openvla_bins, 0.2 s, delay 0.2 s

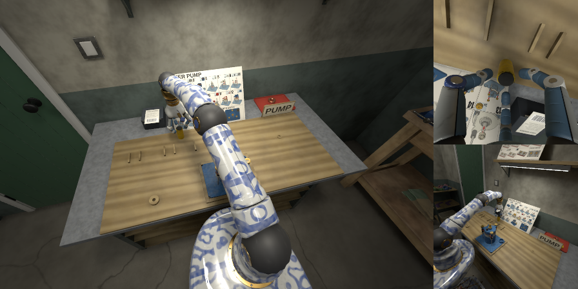R -195 -92 877, 0 64 77, -100 2 -2, 52, tips 0 -34 146, 30 17 146, -29 17 146. Base. Camera 705, 0 -64 -77

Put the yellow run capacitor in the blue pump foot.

128 129 129 128 128 128 93 128 128 128 128 128 128 128 128 128 128 128 128
